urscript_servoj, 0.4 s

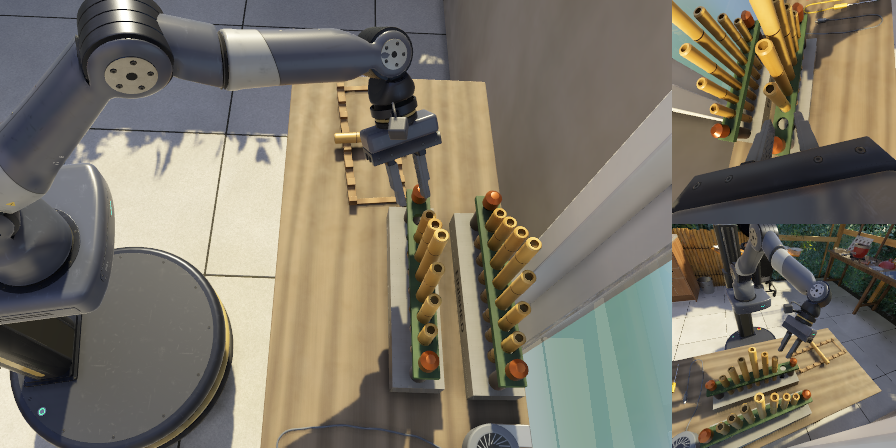R joints -8 57 44 139 -75 -82, 710 -46 186, 19 -61 -77, -98 -21 -8, 31. Torso joints 478. Base. Camera 508 -436 903, 9 44 -89, 99 -15 3
servoj([-0.1478, 0.9998, 0.7763, 2.4261, -1.3152, -1.4346])
rq_move(184)
set_torso([0.478])
set_base([0.000, 0.000, 0.0000])

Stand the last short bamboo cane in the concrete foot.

servoj([-0.2054, 0.8918, 0.9650, 2.3870, -1.1869, -1.0496])
